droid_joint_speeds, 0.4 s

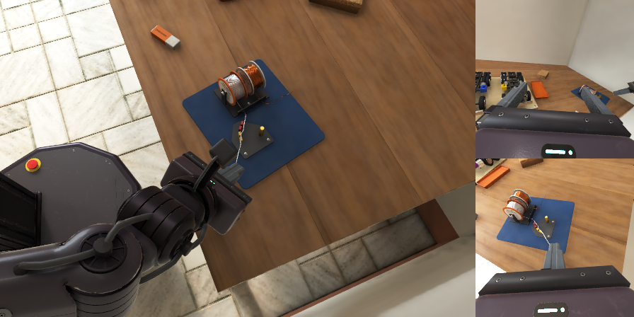R joints 0 18 -11 72 -36 -18 4, 510 -153 860, 52 47 -71, 67 -74 -1, 0. L joints -38 38 -12 88 17 40 -139, 378 316 965, 94 -33 -7, -31 -94 14, 110. Torso joints 945. Base. Camera 459 -345 1403, 10 36 -93, 98 -17 4

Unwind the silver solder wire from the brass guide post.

[-0.01, 0.02, 0.00, 0.01, -0.03, 0.01, -0.01, 0.85, 0.00, 0.00, 0.00, 0.00, 0.00, 0.00, 0.00, 0.00, 0.000, 0.000, 0.000, 0.000]
